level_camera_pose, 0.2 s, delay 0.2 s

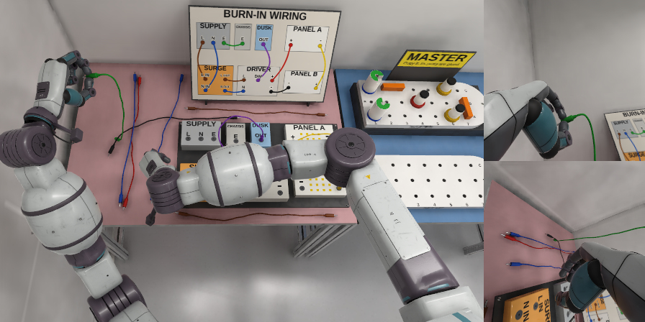R -145 1043 441, 33 87 37, -74 0 67, 32, tips 21 32 153, 34 84 154, 9 85 155. L -324 766 570, 34 66 67, 25 62 -74, 0, tips 26 -44 133, 29 -68 135, 9 -55 78. Base. Camera 1201, 7 91 41, 100 -7 0
R464761360533587537426500567032t500500500i500500500m500500500 L419692393534566567525562426000t500500500i500500500m500500500 B500500500

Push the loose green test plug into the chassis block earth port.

L411688392532566568528563427000t503490495i502511493
